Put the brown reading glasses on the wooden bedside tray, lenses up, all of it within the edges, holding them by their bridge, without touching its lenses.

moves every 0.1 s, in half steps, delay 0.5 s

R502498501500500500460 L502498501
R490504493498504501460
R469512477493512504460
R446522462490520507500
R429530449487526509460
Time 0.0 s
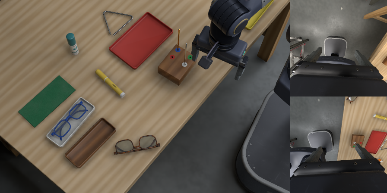C565 R545771398500600500412500548110e604692445 L611770334500600500412500548110e686694350

R419536442487530511460
R417540441486532513460
R419544442485532515467
R418546443485532515500
R422548445487532517500
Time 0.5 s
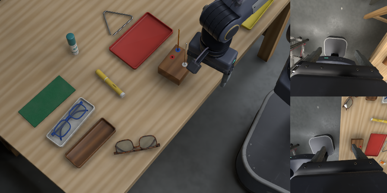C565 R537774392497600495417500556079e599692442 L611770334500600500412500547110e686694350

R424552445487532517500
R429554449489532518500 L504500501
R433556452489534518500
R440560456490534520500
R446560462492532521500
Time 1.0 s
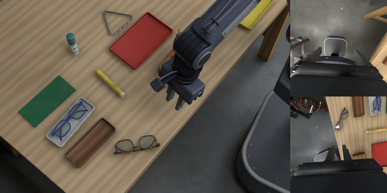C565 R515785377484598486436500577024e581696433 L611770334500600500412500548110e686694350

R457558469492530521500
R467552476493530519500
R480542484496524515500
R488532490497518512500
R495518496498510508500
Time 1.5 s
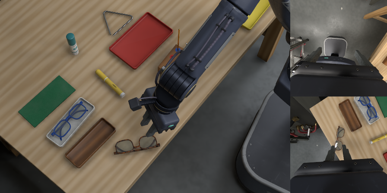C565 R499799366468593485458500591024e566703421 L611770334500600500412500548110e686694350

R500506500
hold
hold
hold
hold
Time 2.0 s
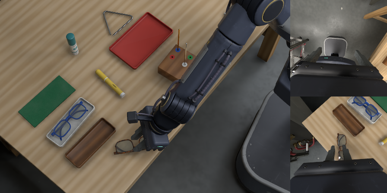C565 R491813360452587491481500598024e561708406 L611770334500600500412500548110e686694350

hold
R504496501
hold
R504496501
hold
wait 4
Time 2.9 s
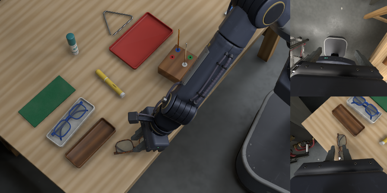C565 R491813360451587491481500598024e562708405 L611770334500600500412500548110e686694350

R501504502
R499512504
R499520504
R499522504
R501522502
R504520501
R502514499e491508493
R502508501e492508498
hold
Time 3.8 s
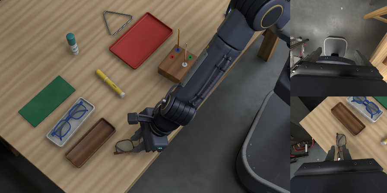C565 R490816361451587491481500598024e561709403 L611770334500600500412500548110e686694350

hold
R502498501500500500497
hold
hold
hold
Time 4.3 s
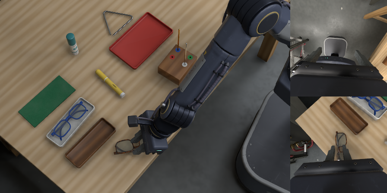C565 R490820361451587491482500598024e559711401 L611770334500600500412500548110e686694350

R504496501500500500497
hold
R502498501500500500497
hold
R502498501499500502497
hold
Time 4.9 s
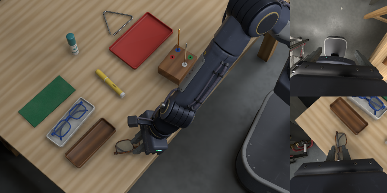C565 R490821361451587491481500598021e559712401 L611770334500600500412500548110e686694350

R504498501500500500497
hold
R502496501500500500497
hold
hold
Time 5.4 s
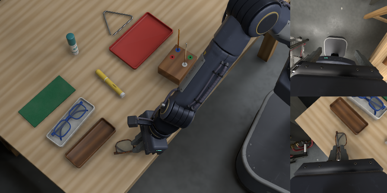C565 R490821361451587491482500598012e559712401 L611770334500600500412500548110e686694350

R502498501
hold
R502498501500500500506
hold
hold
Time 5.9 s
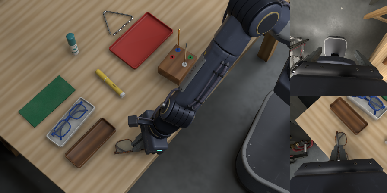C565 R490820361451587491481500598006e559712401 L611770334500600500412500548110e686694350

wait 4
R499482502500496500500
R495466503500494500500
R479450502499486502500
R464448502499476502500
R451456505500470500500
R444468507500466500500
R440482506500464500500
R440490506500464500500
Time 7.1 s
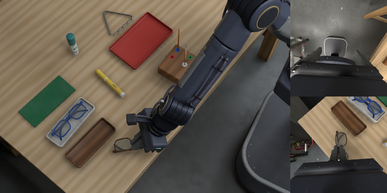C565 R489816361452587489478500598006e559711404 L611770334500600500412500548110e686694350

R440498506499464502500
R442504506499464502500
R446514507499466502500
R453518505500470500500
R468522503499476502500
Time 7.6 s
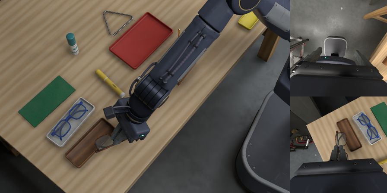C565 R475809362457587476452500588006e553714417 L611770334500600500412500547110e686694350

R480520503499482502500
R491512502
R498502501
hold
R504498501
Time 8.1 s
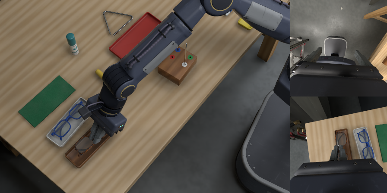C565 R461812363465587465429500571006e541728426 L611770334500600500412500548110e686694350

hold
hold
hold
hold
R502506501500498500500
R502516501
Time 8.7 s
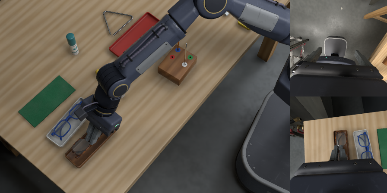C565 R459814364467587463425500566006e538733427 L611770334500600500412500548110e686694350

R502520501
R502518501
R501512502
R502508501
R502502501
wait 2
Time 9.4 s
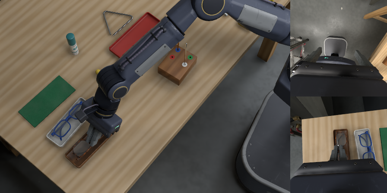C565 R459818364467587462425500566006e537735427 L611770334500600500412500548110e686694350

R504498501500500500518
hold
hold
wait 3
R502488501
R502472501
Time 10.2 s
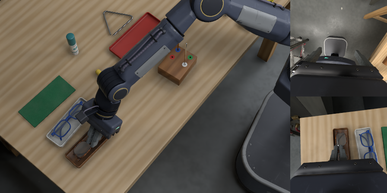C565 R459820364467587463425500566006e537736427 L611770334500600500412500548110e686694350

R506448502
R510426503
R519406507
R528396510e536446519
R534398514e538448521
